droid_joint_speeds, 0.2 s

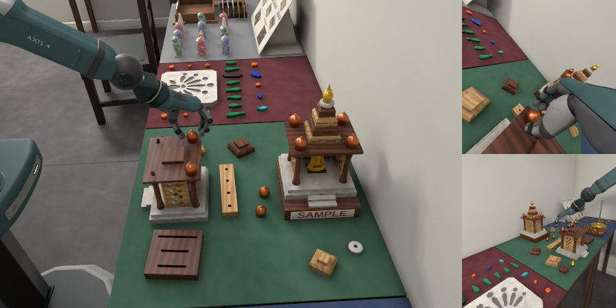R joints -13 12 115 12 -1, 580 133 175, 6 0 -100, 97 24 6, 35, tips 15 22 125, 24 72 126, 7 72 125. Torso joints 574. Base. Camera 685 -630 766, -1 75 -66, 100 -2 -4

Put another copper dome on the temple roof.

[0.10, -0.10, -0.25, 0.42, 0.24, 0.63, 0.000, 0.000, 0.000, 0.000, 0.000, 0.000, 0.000, 0.000, 0.000, 0.000, 0.000, 0.000, 0.00]
